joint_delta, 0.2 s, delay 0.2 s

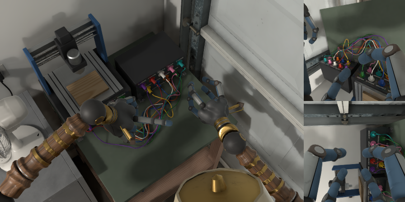R joints 70 31 -96 121 -8 -38 -97, 773 -103 1045, 94 31 -11, -30 66 -69, 60, tips 0 -40 179, 39 0 179, 0 40 179, -39 0 179. L joints 62 70 -81 124 77 -77 41, 642 158 1060, 28 -43 -86, -90 20 -40, 32, tips 0 26 163, 146 0 158, 0 -26 163, -146 0 158. Torso joints 354. Base. Camera 4 114 2301, 50 -2 -87, -9 -100 -3

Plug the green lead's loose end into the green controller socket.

done
